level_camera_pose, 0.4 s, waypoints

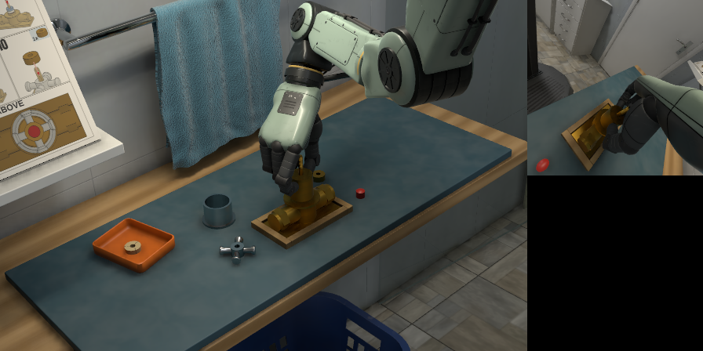R 18 728 1132, 0 100 0, -48 0 -88, 20, tips 22 28 129, 23 82 131, 8 53 82, -13 49 73. Camera 814, -3 53 85, 100 6 0
R505682533500600500452500412020t500500500i500500500m500500500r500500500

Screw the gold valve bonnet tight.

R505682533500600500411500453005t501511496i502488495m500501494r500502495
